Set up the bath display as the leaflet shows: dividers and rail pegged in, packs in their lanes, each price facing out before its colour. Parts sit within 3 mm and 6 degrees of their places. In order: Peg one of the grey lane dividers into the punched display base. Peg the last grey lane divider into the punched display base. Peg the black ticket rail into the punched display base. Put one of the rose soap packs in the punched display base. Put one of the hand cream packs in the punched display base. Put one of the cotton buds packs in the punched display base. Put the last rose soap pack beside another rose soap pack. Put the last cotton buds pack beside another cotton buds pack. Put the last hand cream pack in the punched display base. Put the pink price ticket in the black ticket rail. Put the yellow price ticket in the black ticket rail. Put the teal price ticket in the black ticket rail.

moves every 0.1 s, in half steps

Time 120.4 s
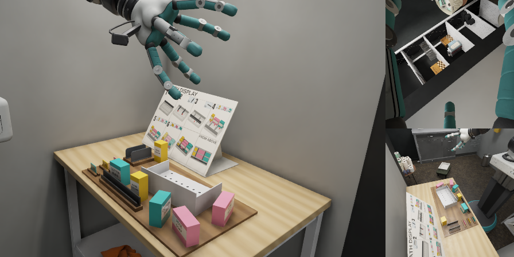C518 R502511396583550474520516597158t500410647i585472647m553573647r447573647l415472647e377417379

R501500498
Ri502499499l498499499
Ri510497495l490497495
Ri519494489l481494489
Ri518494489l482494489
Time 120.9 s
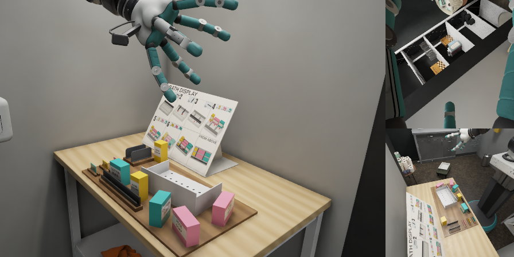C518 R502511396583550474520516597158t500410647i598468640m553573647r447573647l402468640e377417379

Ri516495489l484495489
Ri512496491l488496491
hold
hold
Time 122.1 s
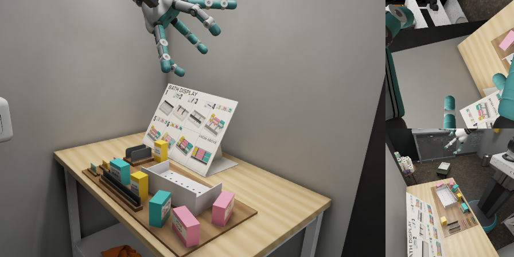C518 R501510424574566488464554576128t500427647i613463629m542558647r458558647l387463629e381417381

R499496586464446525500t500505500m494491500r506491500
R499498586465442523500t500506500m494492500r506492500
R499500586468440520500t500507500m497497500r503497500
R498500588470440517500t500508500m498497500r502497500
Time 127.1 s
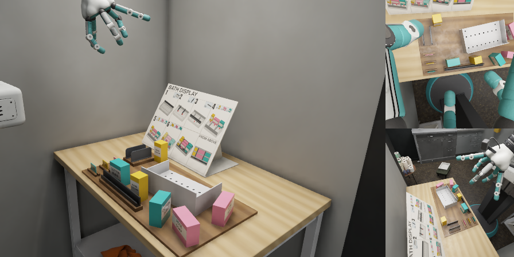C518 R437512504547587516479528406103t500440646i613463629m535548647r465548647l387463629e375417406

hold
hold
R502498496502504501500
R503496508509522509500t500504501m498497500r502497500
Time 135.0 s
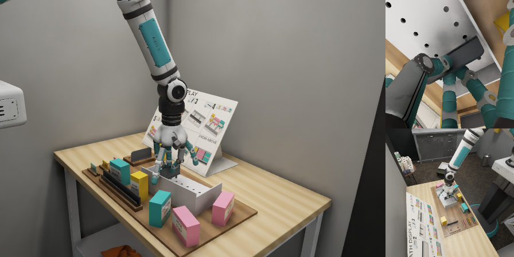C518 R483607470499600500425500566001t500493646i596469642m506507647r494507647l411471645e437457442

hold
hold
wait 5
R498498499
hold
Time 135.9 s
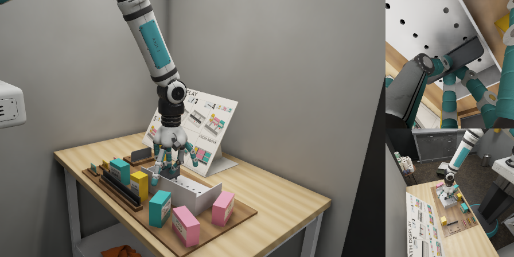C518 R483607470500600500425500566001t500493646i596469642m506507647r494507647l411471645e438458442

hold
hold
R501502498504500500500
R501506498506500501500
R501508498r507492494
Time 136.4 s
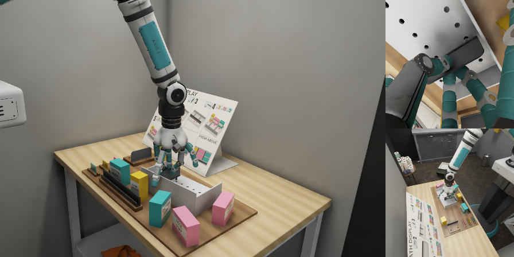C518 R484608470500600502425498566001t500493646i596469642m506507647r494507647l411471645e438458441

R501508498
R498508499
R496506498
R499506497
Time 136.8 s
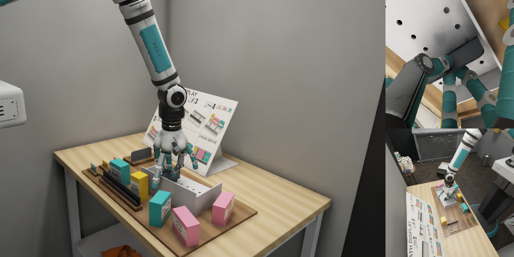C518 R483610470500600502425498566001t500493646i596469642m506507647r494507647l411471645e439459442

R499508497
R499508497
R498508499
hold
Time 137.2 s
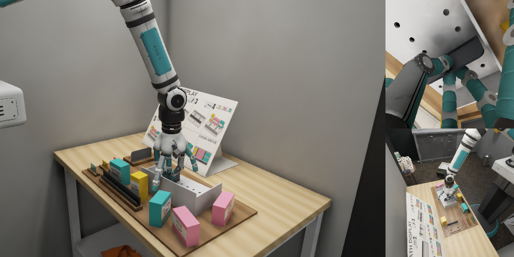C518 R484612470500600502425498566001t500493646i596469642m506507647r494507647l411471645e440461442

hold
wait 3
Rt500503498m496497497r504496497
Rt500501500m500499500r500499500
Rt500499500m500501500r500501500
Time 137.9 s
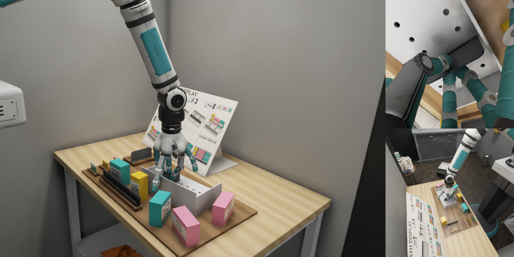C518 R483612470500600502425498566003t500491647i596469642m507508648r494508648l411471645e440461442

Rm500501500r500501500
Rt500499499m500501499r500501499
Ri501500499m500501499r499501499l498499499
Rt500496500i502499499m502502500r498503500l497499499
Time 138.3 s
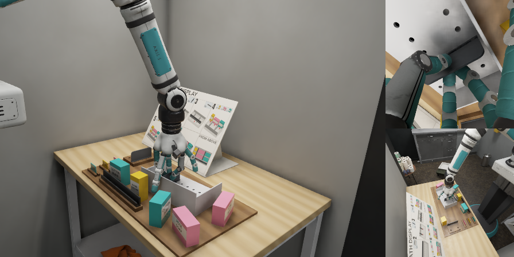C518 R483612470500600502425498566006t500490646i596469642m508509647r493509647l410471644e440461442

Rt500497500
Ri505498496m501502500r499502500l492498496
Ri509497493l488496493
R501494498i509497493m499500499r501500499l487496492
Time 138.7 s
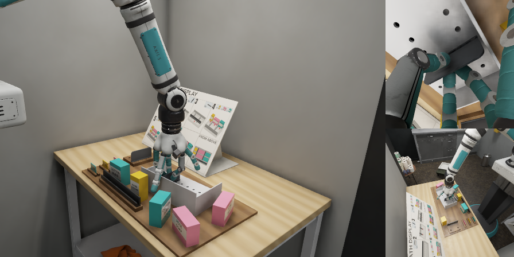C518 R483612470500600502425498566011t500487646i601467639m509511647r491511647l400468639e440461442

R501484498l488496492
R499470497l490497492
R498460499i504499497l493497494
R498464499i504499496
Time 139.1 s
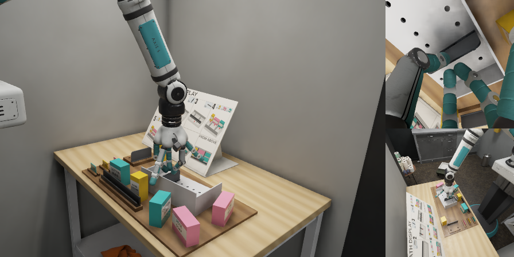C518 R484606470500600503425498566010t500487646i608465634m508511646r492511646l390464632e438457441

Ri504499496l496499496
Ri504499496l498499498
hold
Rl498499498
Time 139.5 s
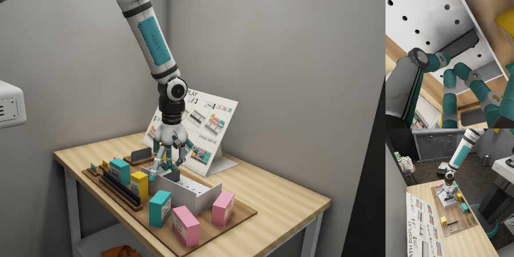C518 R484605470500600502425498566010t500487646i612464630m508511646r492511646l388463630e437456441

R496480505503502499500t500497500m501502500r499501500l499500499
R487450518504502495500
R476434542510502489500
R463438564518504482500
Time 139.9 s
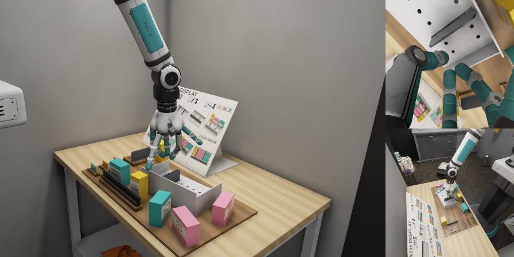C518 R480595477506600508426499567014t500484646i612464629m509512646r491512646l388463630e431449440

R455452581522506477500
R451464590522506477500
R449472593517506484500
R451480594511506490500
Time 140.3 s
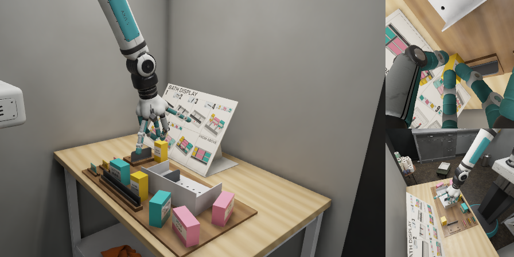C518 R470588497521596520429500570014t500484646i612464629m509512646r491512646l387463629e419442445

R452484597503506499500
R451490599495508506500
R451494599490508511500
R452502597487506514500
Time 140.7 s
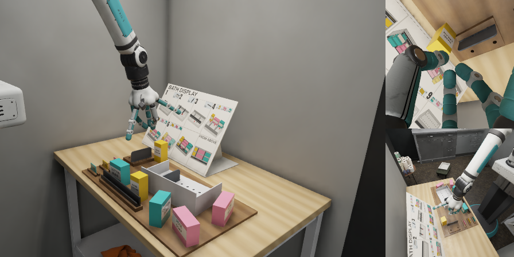C518 R460586519517597515433501574014t500484646i612464629m509512646r491512646l387463629e413445455

R463526573490504511500
R481568535
R496590505501500503500
R503582495
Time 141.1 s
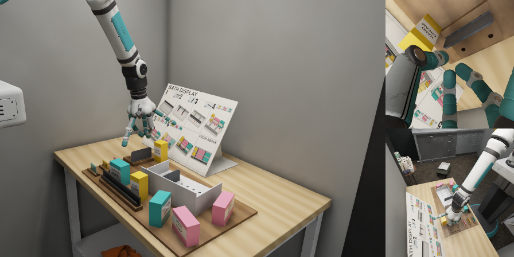C518 R456601526513599511434501575014t500484646i612464629m509512646r491512646l387463629e414457466

R503554495
R499522497
hold
hold
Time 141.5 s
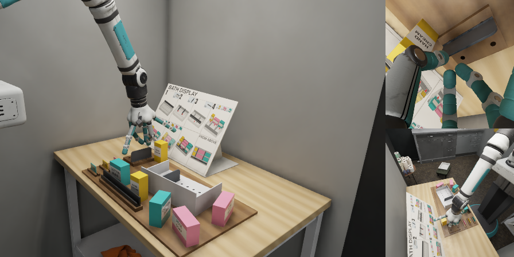C518 R456606526513598511434500575014t500484646i612464629m509512646r491512646l387463629e416462468

R502498496
hold
hold
R503498495
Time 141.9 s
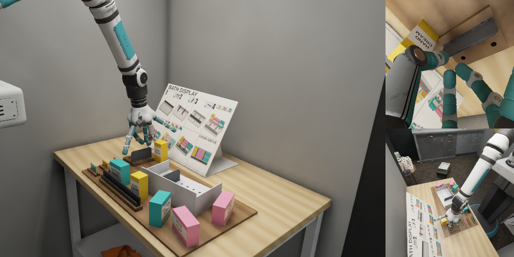C518 R456606526513598511434500575014t500484646i612464629m509512646r491512646l387463629e416462468

hold
hold
hold
R499512497
R498524499
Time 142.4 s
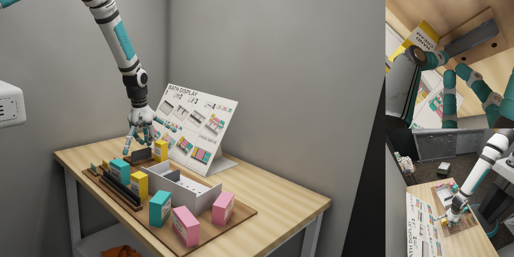C518 R457607526513598511434500575014t500484646i612464629m509512646r491512646l387463629e416462468

R498530499
R501528498
R501522498
R500516496
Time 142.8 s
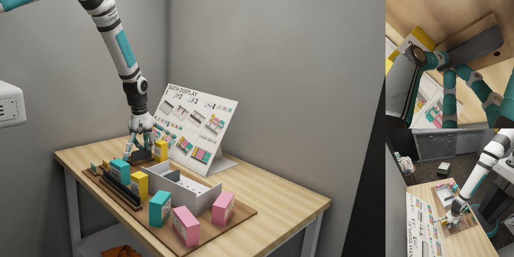C518 R457613526513598511434500575014t500484646i612464629m509512646r491512646l387463629e417467470

R499508497
hold
hold
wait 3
R499496497
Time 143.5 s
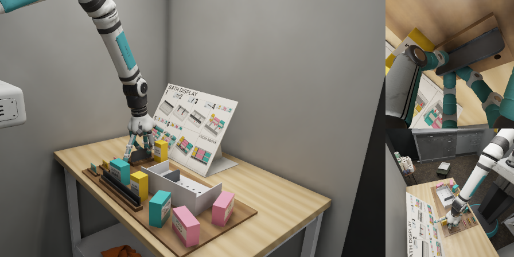C518 R456615526513598511434500575014t500484646i612464629m509512646r491512646l387463629e417468471

hold
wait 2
Rt500503500m498498500r502497500
Rt500504500m497496500r503496500
Rt500504500
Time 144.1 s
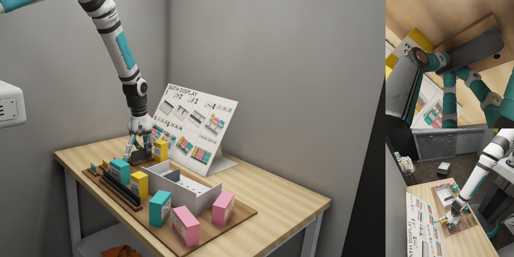C518 R456614526513598511434500575009t500487646i612464629m508510647r493510647l387463629e417468471

Rt500504500m497496500r503496500
Rt500504500m497496500r504496500
Rt500504500m496495500r505495502
Rt500499500m495494501
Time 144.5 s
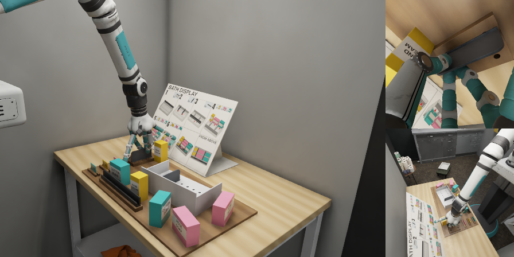C518 R456614526513598511434500575003t500491647i612464629m507508649r494507651l387463629e417468471

Rt500503498i500500501m496497497r504496496l501500501
Rt500506496i496501503m495495494r505494492l504501504
Rt500510495i494502505m493494492r507493491l506502505
R499494497t500509495i492503507m494494494l506502505
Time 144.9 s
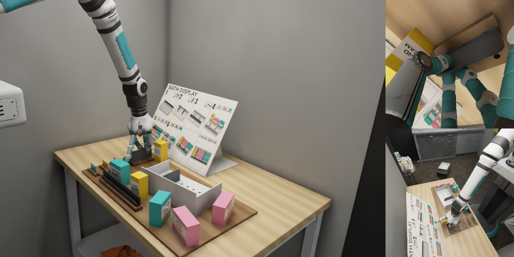C518 R456614526513598511434500575001t500492646i606466636m506506647r494506648l392465633e417468471

R499486497i494502504m493493495r507492494l506502505
R499478497i497501502l506502505
R502474496i498500501l506502505
R502466496498500499500l506502504
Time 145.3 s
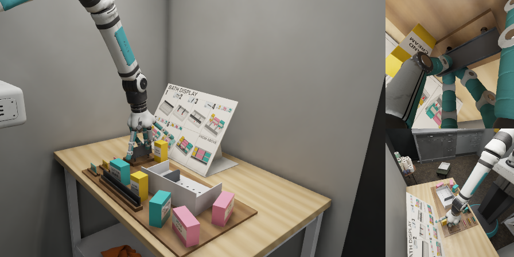C518 R456610526514598511434501575001t500492646i597468642m506507647r494506648l398467639e417465470

R501452498m493493494l503501502
R500430500
R499410497r508492494l503501502
R511412481503500499500
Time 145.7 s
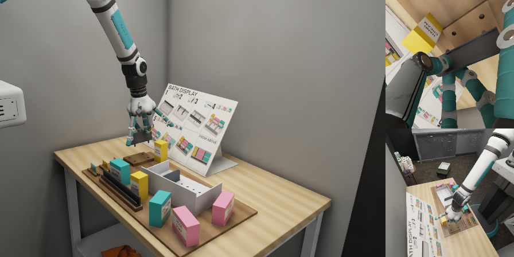C518 R456594526514598511434501575001t500492646i596469643m506507647r494506648l402468641e413455465

R532438451504498495500
R550466427506496492500
R557484417508496488500
R559492413510496487500
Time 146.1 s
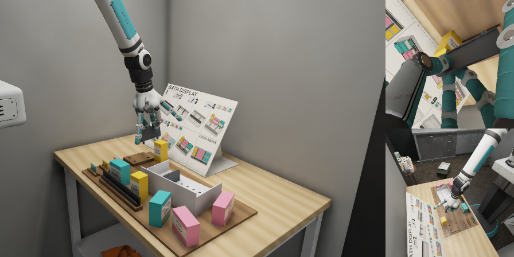C518 R467588511520596517432502573001t500492646i596469643m506507647r494506648l404469642e415446454

R559494413510496489500
R559494413507496490500
R561494414503496493500
R561496414
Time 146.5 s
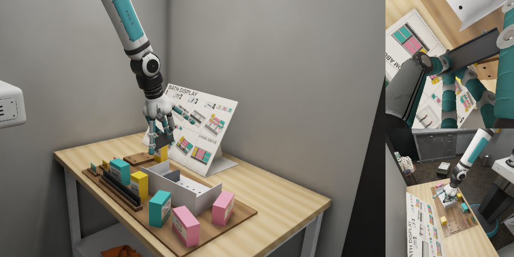C518 R480587493525594522430502571001t500492646i596469643m506507647r494506648l404469642e421443444

R561498414497496501500
R560498416496494505500
R560498416492494507500
R561500414491496509500
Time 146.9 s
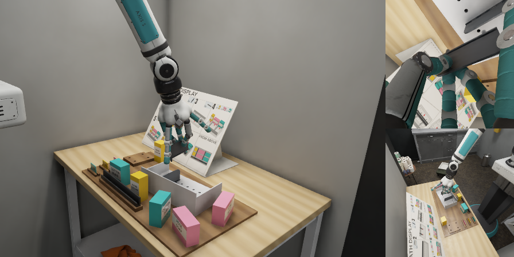C518 R493587475521596519427502568001t500492646i596469643m506507647r494506648l404469642e428443435

R561502414490496511500
R558510419490496513500
R551522429490496511500
R536544448495496506500
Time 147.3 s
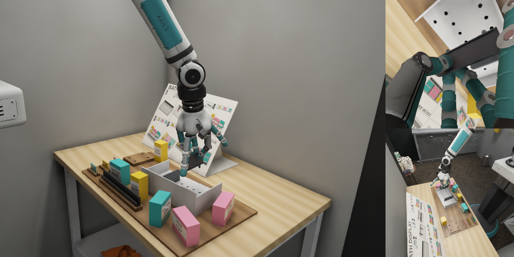C518 R505591459512598514425500566001t500492646i596469643m506507647r494506648l404469642e437448428

R515570474
R501580494498500499500t500507497m494493495r508491493
R498566499
R498542499
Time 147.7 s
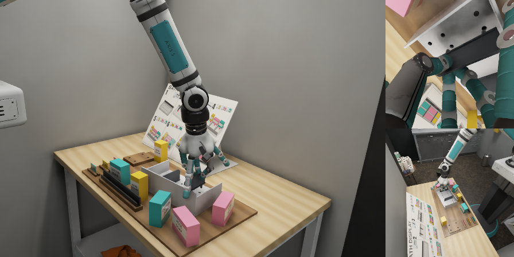C518 R506606457511599513425500566001t500492646i596469643m506507647r494506648l404469642e445459429

R496518498
hold
hold
hold
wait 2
